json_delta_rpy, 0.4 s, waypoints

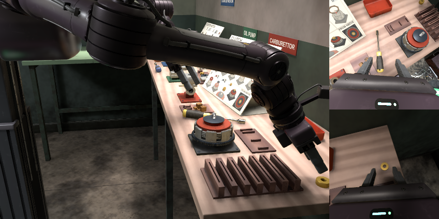R 699 -367 33, 56 -10 -82, -17 -98 0, 48. L 507 61 104, 44 -31 -84, -58 -81 0, 66. Base. Camera 284 -906 388, 12 93 -36, 99 -13 -1

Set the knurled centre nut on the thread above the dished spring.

{"right": {"position": {"x": 25.1, "y": -6.0, "z": -44.7}}, "left": {"position": {"x": -0.1, "y": 0.0, "z": -0.1}}, "base": {"forward": 0.1, "left": 0.1, "turn_left": 0.0}}
